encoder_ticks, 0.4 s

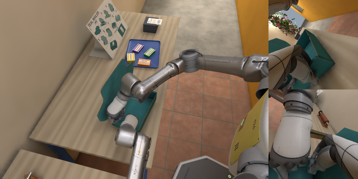R joints 60 26 -63 94 64 -57 3, 631 83 83, 0 1 -100, 32 95 1, 0, tips 18 41 123, 20 55 122, 7 47 80, -11 44 71. L joints 38 47 -59 119 46 -47 -15, 573 75 47, 36 -5 -93, -11 99 -9, 1, tips 18 -37 121, 20 -58 120, 7 -50 65, -11 -46 60. Torso joints 713. Base. Camera 283 445 957, 34 -52 -78, -86 -52 -3
2735,2343,1328,3118,2772,1399,2077,0,18,41,123,20,55,122,7,47,80,-11,44,71,2485,2587,1376,3405,2575,1516,1881,1,18,-37,121,20,-58,120,7,-50,65,-11,-46,60,713,0,0,2048

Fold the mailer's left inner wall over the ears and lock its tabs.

2730,2342,1323,3110,2773,1401,2071,0,19,48,120,20,53,121,7,47,77,-11,44,68,2474,2582,1371,3385,2582,1540,1864,0,19,-54,116,21,-52,116,7,-48,67,-11,-46,60,711,0,0,2048
